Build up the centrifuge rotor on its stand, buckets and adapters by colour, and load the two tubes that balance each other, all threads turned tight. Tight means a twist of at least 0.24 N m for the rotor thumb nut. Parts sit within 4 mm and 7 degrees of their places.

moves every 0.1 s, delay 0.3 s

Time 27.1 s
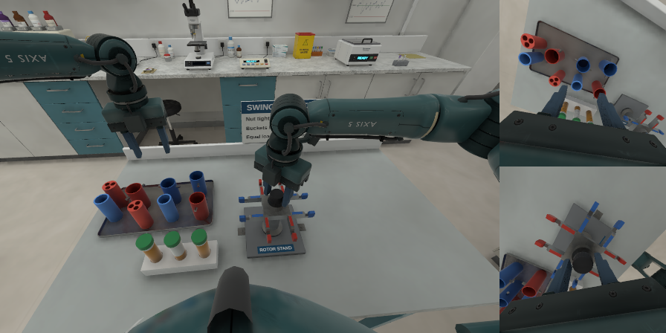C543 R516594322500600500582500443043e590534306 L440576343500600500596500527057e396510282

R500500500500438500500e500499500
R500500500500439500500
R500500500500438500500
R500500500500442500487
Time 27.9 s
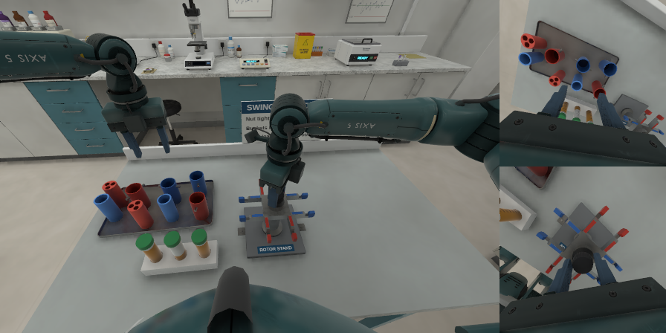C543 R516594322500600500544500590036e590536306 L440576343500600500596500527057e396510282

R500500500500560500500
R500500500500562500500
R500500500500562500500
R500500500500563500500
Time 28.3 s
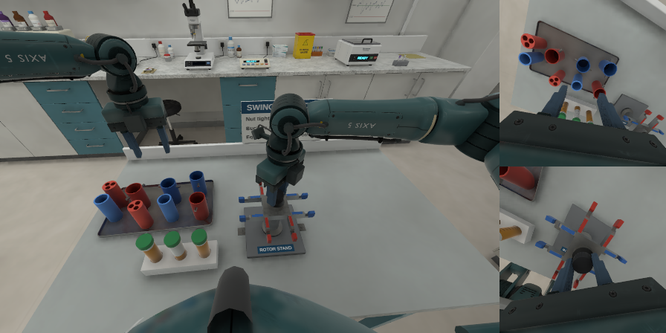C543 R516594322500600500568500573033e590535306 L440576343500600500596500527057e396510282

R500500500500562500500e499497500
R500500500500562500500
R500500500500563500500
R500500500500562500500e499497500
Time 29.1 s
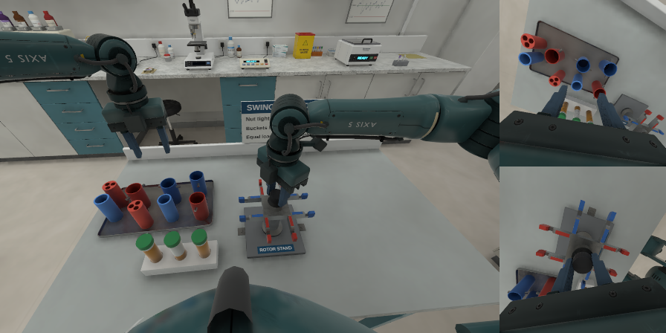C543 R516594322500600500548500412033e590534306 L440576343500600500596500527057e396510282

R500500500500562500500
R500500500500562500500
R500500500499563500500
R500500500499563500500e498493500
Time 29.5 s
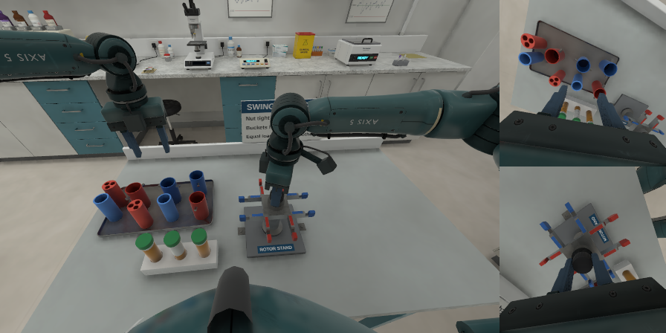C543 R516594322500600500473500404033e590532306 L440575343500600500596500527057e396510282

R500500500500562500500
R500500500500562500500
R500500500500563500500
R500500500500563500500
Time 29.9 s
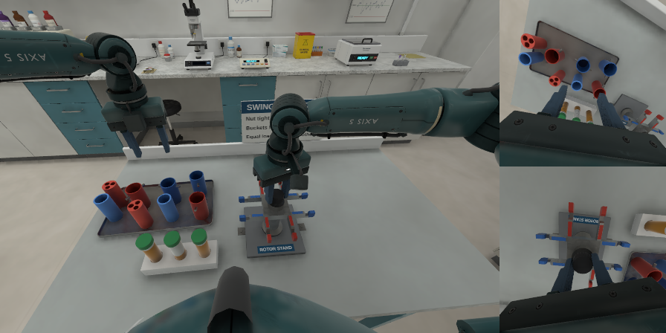C543 R516594322500600500404500471033e590531306 L440575343500600500596500527057e396511282

R500500500500562500500
R500500500500562500500
R500500500500562500500e498495500
R500500500500557500500
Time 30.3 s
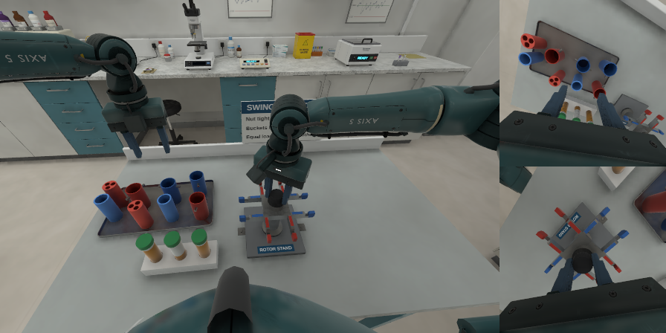C543 R516594322500600500418500557033e589530305 L440576343500600500596500527057e396510282

R500500500500537500500
R500500500500515500500
hold
hold
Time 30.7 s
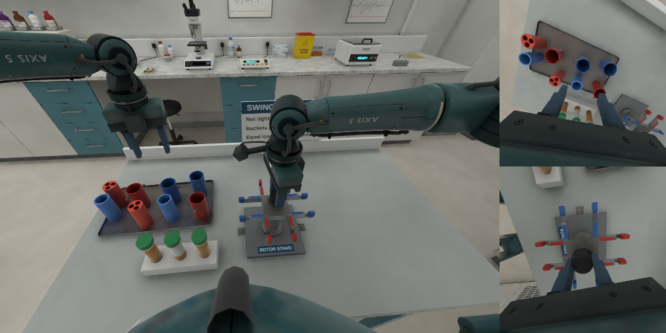C543 R516595322500600500480500598033e589528305 L440576343500600500596500527057e396510282

R500500500500477500510
R500500500500454500500
R500500500500443500500e500501500
R500500500500442500500
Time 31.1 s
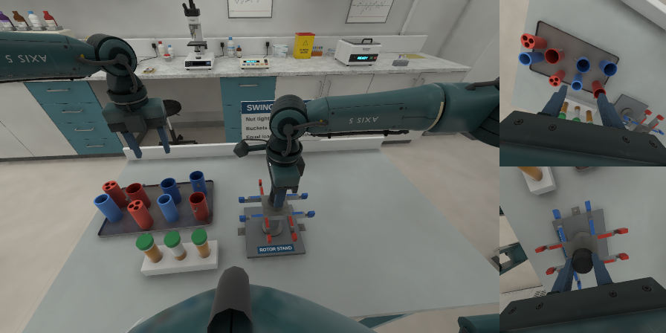C543 R516595322500600500493500600033e589528305 L440576343500600500596500527057e396510282

R500500500500442500500
R500500500500442500500
R500500500500442500500
R500500500500442500500
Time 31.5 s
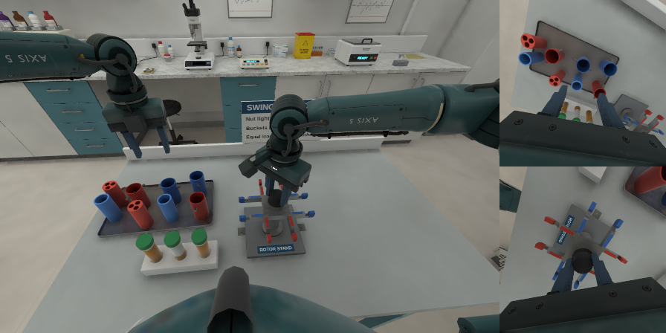C543 R516594322500600500421500561035e589529305 L440576343500600500596500527057e396510282

R500501500500442500500e500501500
R500500500500443500500
R500500500500443500500
R500500500500442500500
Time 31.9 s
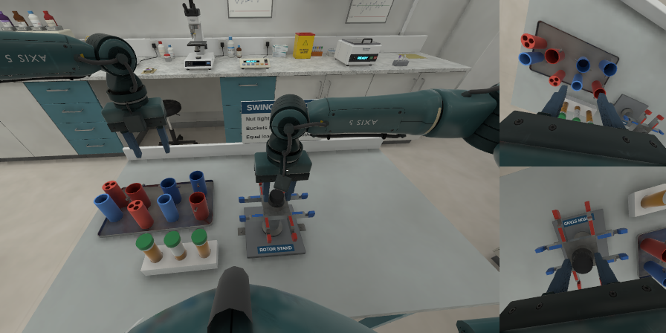C543 R516594322500600500401500483043e590531306 L440576343500600500596500527057e396510282

R500500500500442501500
R500500500500443500500e501501500
R500500500500443500500
R500500500500442500500
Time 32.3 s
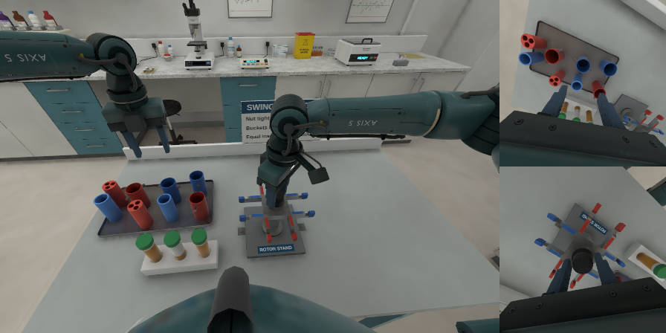C543 R516594322500600500446500416043e590532306 L440575343500600500596500527057e396510282

R500500500500442500500
R500500500500442500500e500500500
R500500500500442500500
R500500500500442500500
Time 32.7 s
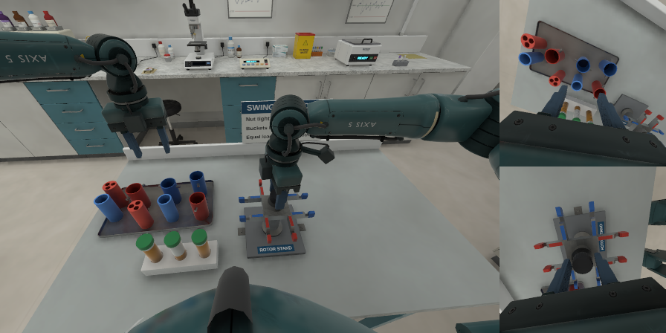C543 R516595322500600500516500401043e590533306 L440576343500600500596500527057e396510282

R500500500500442500500
R500500500500442500500
R500500500500442500500e500499500
R500500500500442500500
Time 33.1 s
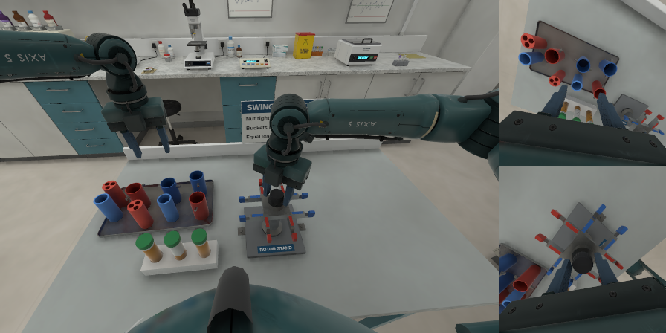C543 R516594322500600500589500454043e590534306 L440575343500600500596500527057e396510282

R500500500500442500500
R500500500500443500500
R500500500500442500500
R500500500500446500487
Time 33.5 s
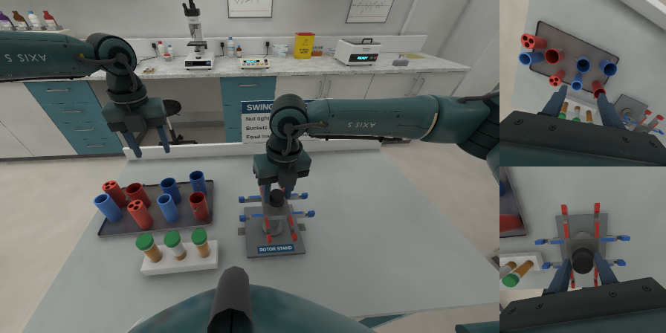C543 R516594322500600500597500525043e590534306 L440575343500600500596500527057e396510282

R500500500500466500500
R500500500500492500500
R500500500500524500500e499496500
R500500500500548500500
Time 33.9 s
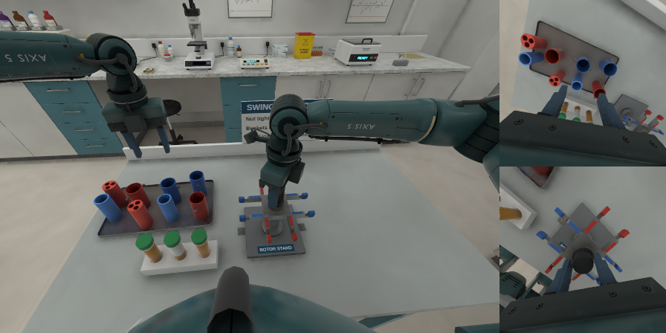C543 R516594322500600500543500590036e590536306 L440575343500600500596500527057e396510282

R500500500500560500497
R500500500500562500500
R500500500500563500500e499496500
R500500500500563500500
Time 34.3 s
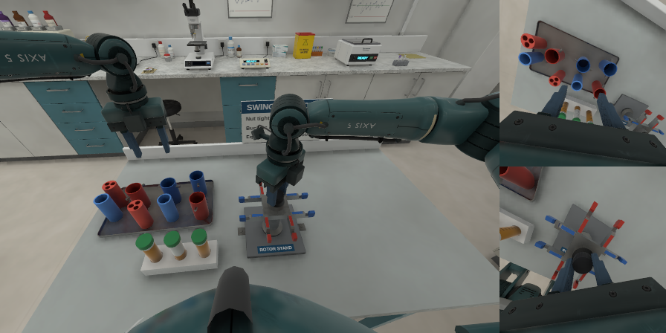C543 R516594322500600500575500566033e590535306 L440575343500600500596500527057e396510282

R500500500500562500500
R500500500499561500500
R500500500499562500500
R500500500500562500500e499497500
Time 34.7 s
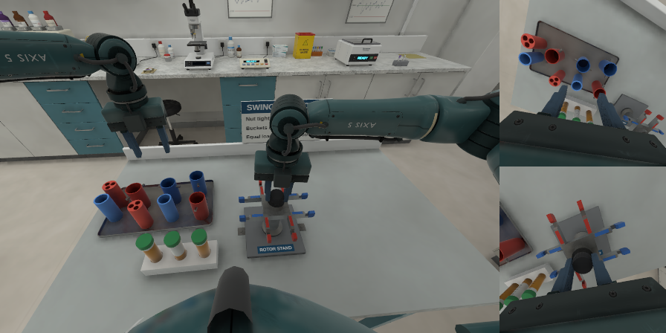C543 R516594322500600500598500482033e590534306 L440575343500600500596500527057e396510282

R500500500500562500500
R500500500500563500500
R500500500500562500500e498496500
R500500500500562499500
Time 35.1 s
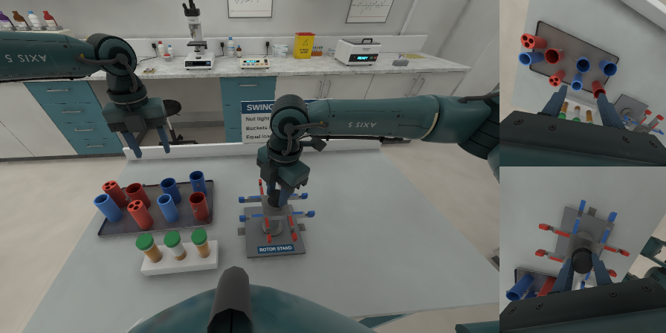C543 R516595322500600499558500419033e590534306 L440576343500600500596500527057e395510282

R500500500500561499500
R500500500500562500500
R500500500500562500500e501494499
R500500500500562500500
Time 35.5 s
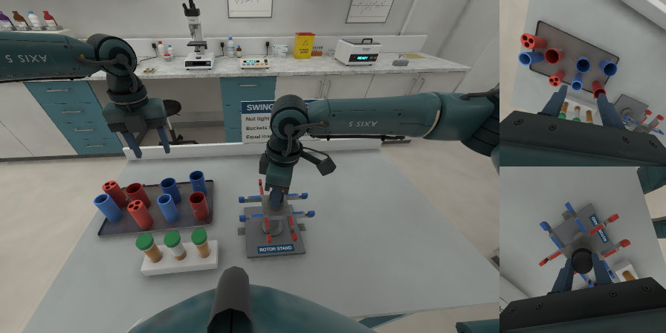C543 R516595322500600500462500407033e590533306 L440576343500600500596500527057e396510282

R500500500499562500500
R500500500499562500500
R500500500500563500500
R500500500500562500500
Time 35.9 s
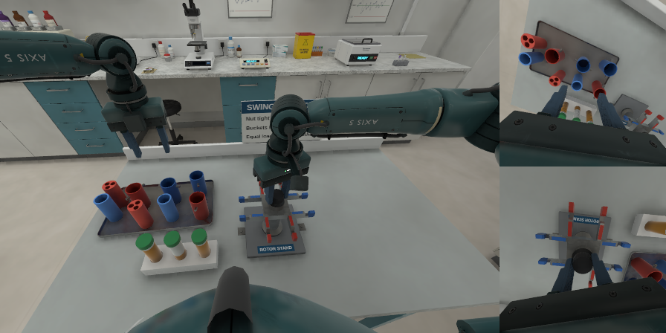C543 R516594322500600500404500471033e590531306 L440575343500600500596500527057e396510282

R500500500500562500500e498495500
R500500500500562500500
R500500500500562500500
R500500500499558500500
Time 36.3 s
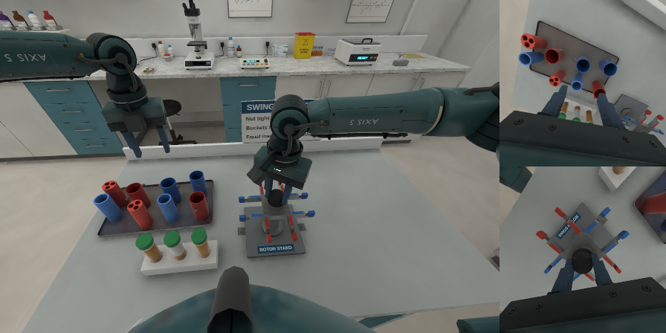C543 R516594322500600500412500547033e590530305 L440575343500600500596500527057e396510282

R500500500499538500500
hold
hold
hold
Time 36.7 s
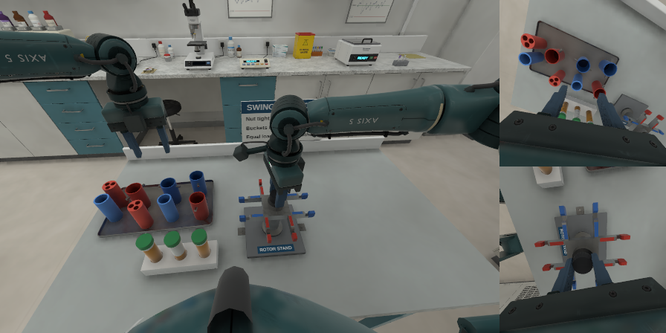C543 R516595322500600500486500599033e589529305 L440575343500600500596500527057e396510282

R500500500500475500510e499498500
R500500500500450500500
R500500500500438500500
R500500500500439500500
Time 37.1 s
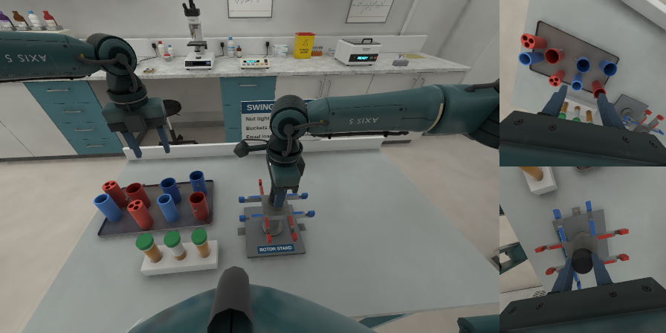C543 R516595322500600500489500599033e589529305 L440575343500600500596500527057e396510282

R500500500500438500500
R500500500500438500500e501501500
R500500500500438500500
R500500500500438500500
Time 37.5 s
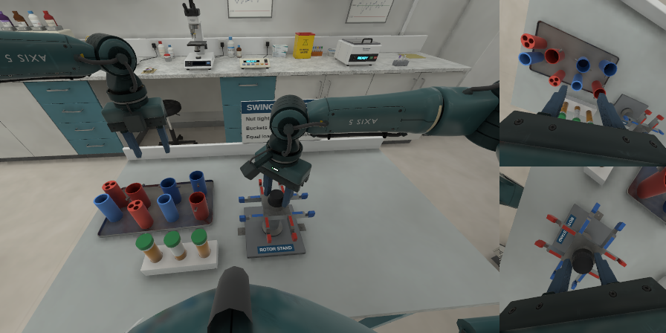C543 R516595322500600500417500556043e589530306 L440575343500600500596500527057e396510282

R500500500500438501500
R500500500500438501500
R500500500500438500500e501501500
R500501500501438500500
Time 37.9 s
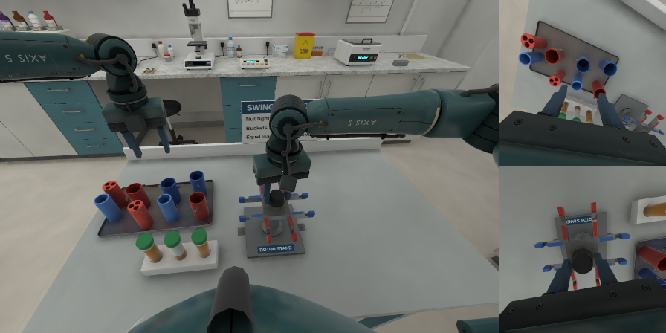C543 R516595322500600500404500471043e589531306 L440576343500600500596500527057e396510282

R500500500500437500500
R500500500500438500500
R500500500500438500500e501502500
R500500500500438501500
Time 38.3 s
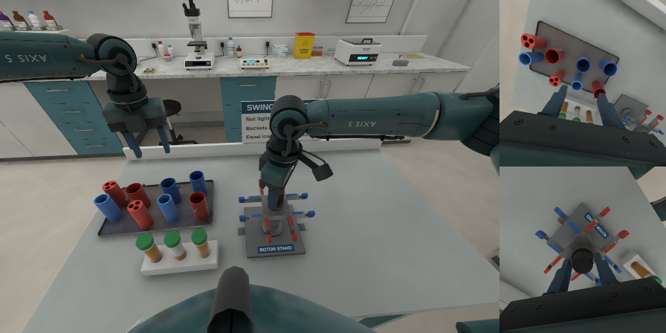C543 R516595322500600500463500407043e590532306 L440576343500600500596500527057e396510282

R500500500500438500500
R500500500500437500500e500499500
R500500500500437500500
R500500500500437500500
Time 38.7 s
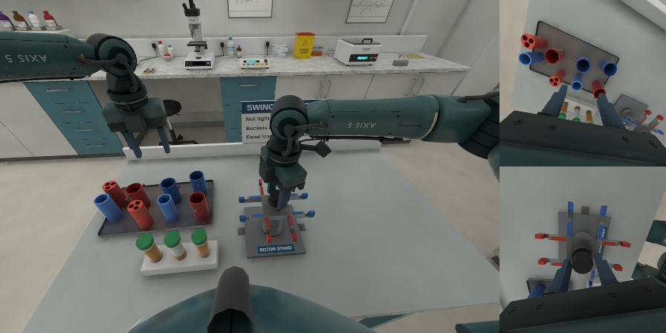C543 R516595322500600500539500408043e590534306 L440576343500600500596500527057e396510282

R500500500500438500500
R500500500500439500500
R500500500500438500500
R500500500500438500500e500499500
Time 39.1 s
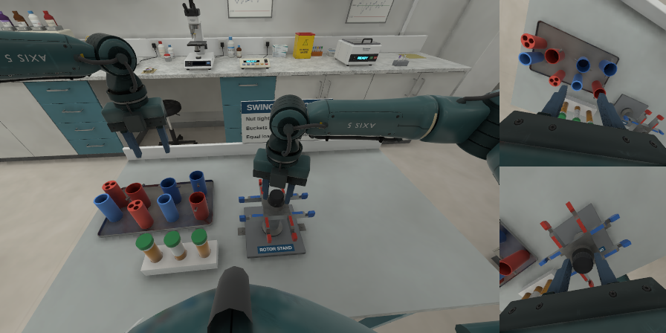C543 R516595322500600500596500474043e590534306 L440575343500600500596500527057e396510282

R500500500500438500500
R500500500500442500487
R500500500500463500500
R500500501500491500500
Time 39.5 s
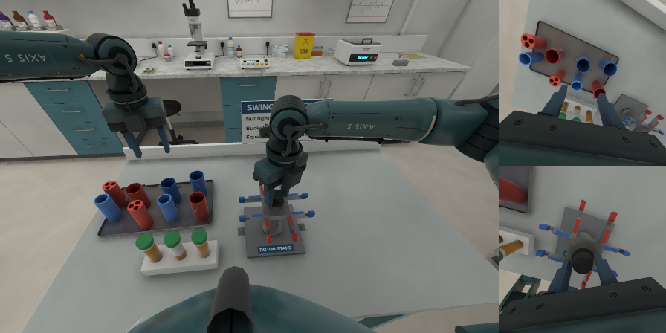C543 R516595322500600500575500566043e590536306 L440575343500600500596500527057e396510282

R500500500500524500500
R500500500500548500500
R500500500500560500500e499497500
R500500500500562500500
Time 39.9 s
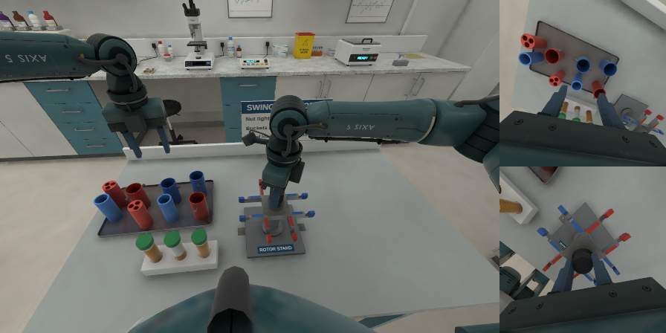C543 R516595322500600500541500591033e590536306 L440576343500600500596500527057e396510282

R500500500500562500500
R500500500500562500500
R500500500500562500500e499496500
R500500500500562500500
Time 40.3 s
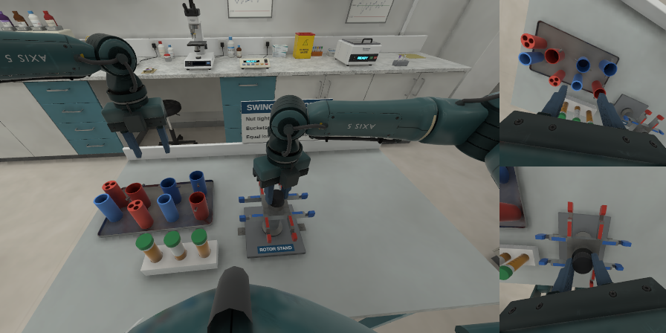C543 R516595322500600500596500527033e590535306 L440575343500600500596500527057e396510282

R500500500500562500500
R500500500499563500500
R500500500499562500500e499497500
R500500500500562500500
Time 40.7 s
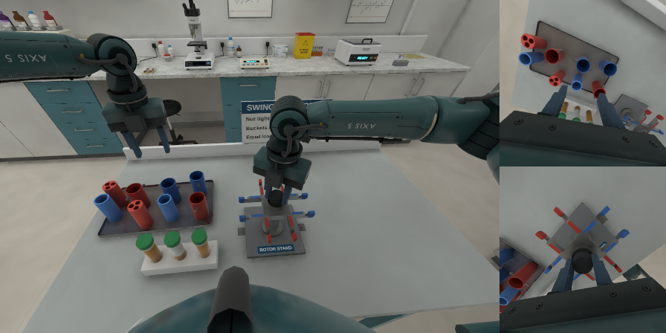C543 R516595322500600500581500442033e590534306 L440576343500600500596500527057e396510282

R500500500500562500500
R500500500500563500500
R500500500500563500500e498495500
R500500500499562500500
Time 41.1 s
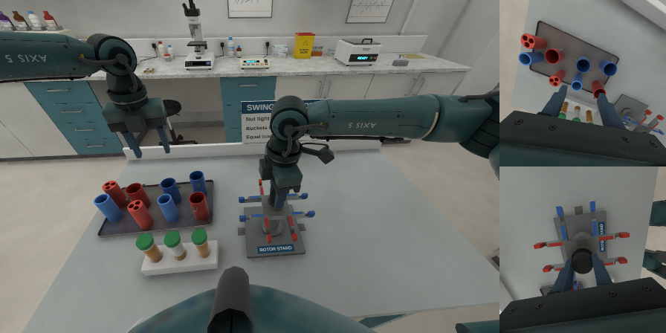C543 R516595322500600500517500401033e590534306 L440576343500600500596500527057e396510282

R500500500499561500500
R500500500500562500500
R500500500500562500500e498495500
R500500500500562500500
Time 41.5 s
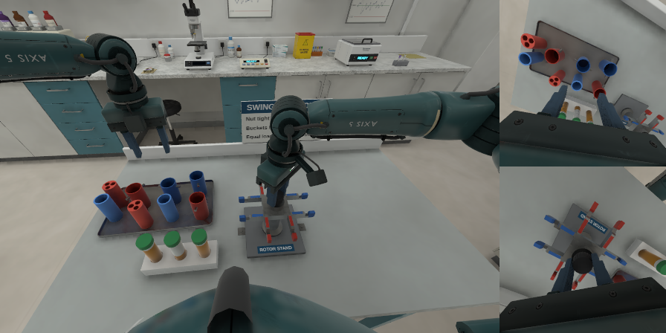C543 R516595322500600500433500425033e590532306 L440575343500600500596500527057e396510282

R500500500500562500500
R500500500500563500500
R500500500500563500500
R500500500499561500500e498495500
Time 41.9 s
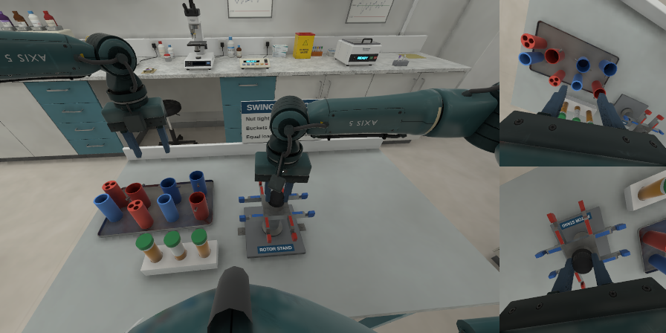C543 R516595322500600500401500515033e590531306 L440575343500600500596500527057e396510282

R500500500499562500500
R500500500500558500500
R500500500500538500500
R500500500500515500500
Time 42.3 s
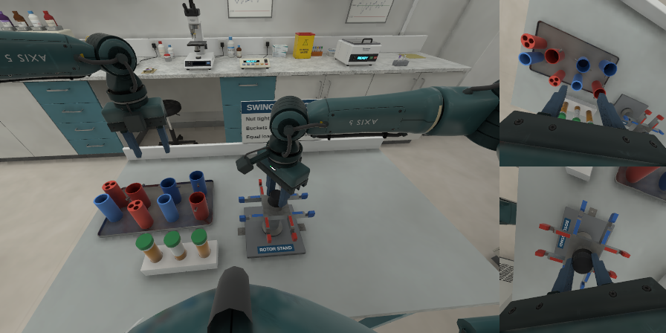C543 R516595322500600500450500586033e589530306 L440575343500600500596500527057e396510282

hold
hold
R500500500500478500510
R500500500500455500500
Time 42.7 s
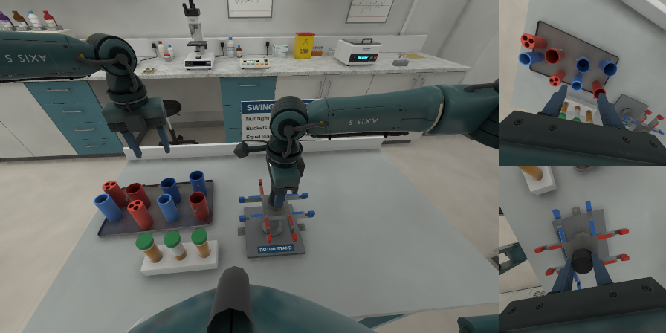C543 R516595322500600500492500600033e589529305 L440576343500600500596500527057e396510282

R500500500500444500500
R500500500500444500500e500500500
R500500500500444500500
R500500500500443500500
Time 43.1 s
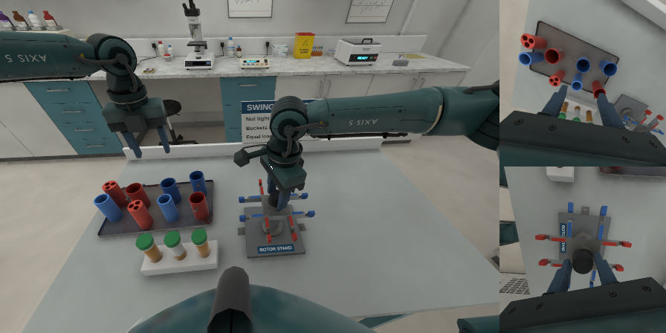C543 R516595322500600500462500593043e589530306 L440576343500600500596500527057e396510282

R500500500500443500500
R500500500500443500500
R500500500500443500500
R500500500500444500500e500500500
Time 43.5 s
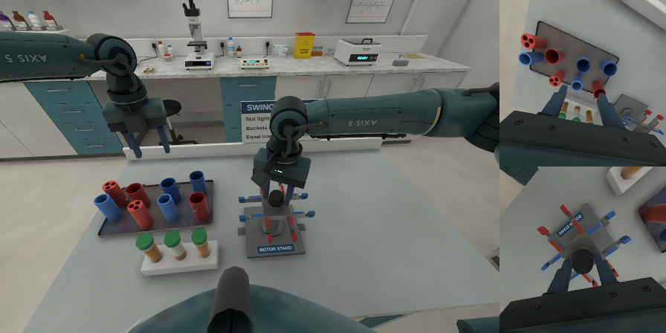C543 R516595322500600500407500537043e589531306 L440576343500600500596500527057e396510282

R500500500500444500500
R500500500500444501500
R500500500500444501500
R500500500500444500500
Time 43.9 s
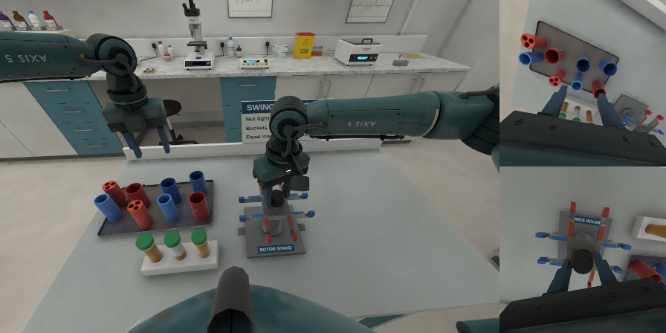C543 R516595322500600500414500449043e589532306 L440576343500600500596500527057e396510282

R500500500500443500500e500499500
R500500500500443500500
R500500500500444500500
R500500500500448500487
